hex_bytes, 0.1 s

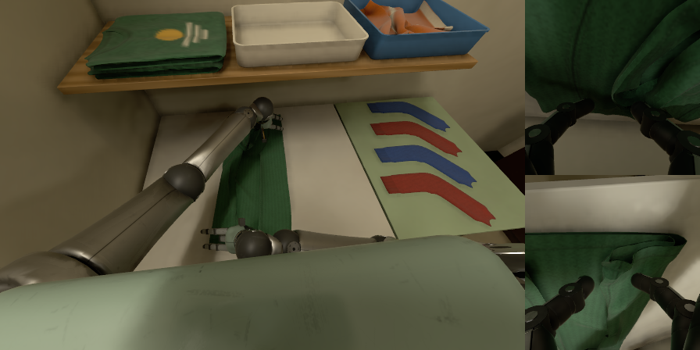R -88 622 144, -29 90 33, -95 -24 -19, 37, tips 0 -28 145, 23 97 134, 0 27 147, -23 102 129. L -15 611 635, -7 84 54, -99 -1 -11, 36, tips 0 28 145, 23 -102 129, 0 -26 147, -23 -103 129. Base. Head -6 59. Camera 1413, 0 86 52, 100 0 0

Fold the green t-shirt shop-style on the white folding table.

7E78177BA800800800B558008008008008008008008008008008008007E0806798800800800B6F800800800800800800800800800800800800800800800800800
